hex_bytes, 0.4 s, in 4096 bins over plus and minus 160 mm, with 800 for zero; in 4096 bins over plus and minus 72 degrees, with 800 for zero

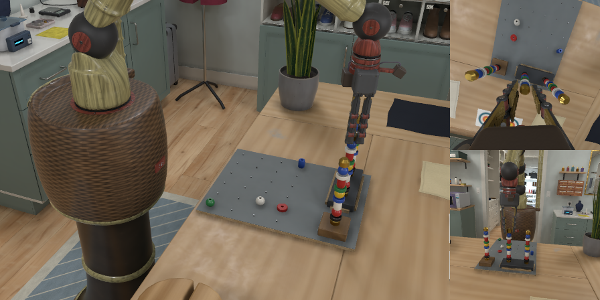R 320 601 1040, 0 100 0, 6 0 100, 32. Base. Camera 833, 0 53 85, 100 0 0

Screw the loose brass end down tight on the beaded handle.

7FC7F8806802804572C27800800800
